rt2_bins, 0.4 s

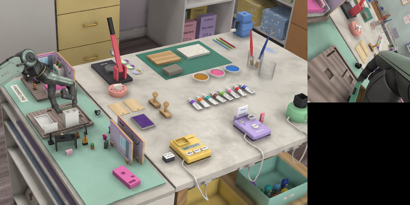R 522 204 841, 12 -37 -92, 96 29 1, 33, tips 18 21 148, 20 91 150, 8 54 75, -13 51 67. Camera 251 -1519 1951, 30 79 -53, 95 -32 5

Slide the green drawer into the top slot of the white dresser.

0 128 125 129 138 129 121 215 128 128 128 128 128 128 128 128 128 128 128 128
